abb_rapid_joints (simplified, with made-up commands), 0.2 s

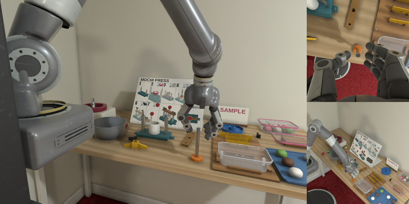R joints 43 23 -14 122 29 39 -15, 392 -354 127, 29 4 -96, 13 -99 0, 41, tips 0 -33 176, 30 30 178, 0 31 178, -30 31 178. Torso joints 780. Base. Camera -242 -390 355, 93 31 -21, 32 -95 1
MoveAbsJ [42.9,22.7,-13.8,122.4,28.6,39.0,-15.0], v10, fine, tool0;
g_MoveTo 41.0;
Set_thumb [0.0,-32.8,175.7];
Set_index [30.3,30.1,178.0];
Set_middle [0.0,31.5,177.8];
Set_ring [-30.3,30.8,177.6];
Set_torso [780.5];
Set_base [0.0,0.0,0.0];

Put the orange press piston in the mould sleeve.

MoveAbsJ [43.2,23.1,-13.4,122.6,29.5,38.2,-15.5], v30, fine, tool0;
g_MoveTo 32.7;
Set_thumb [0.0,-27.8,175.7];
Set_index [30.3,25.6,178.5];
Set_middle [0.0,26.9,178.3];
Set_ring [-30.3,27.0,178.1];
Set_base [-0.2,0.0,0.0];
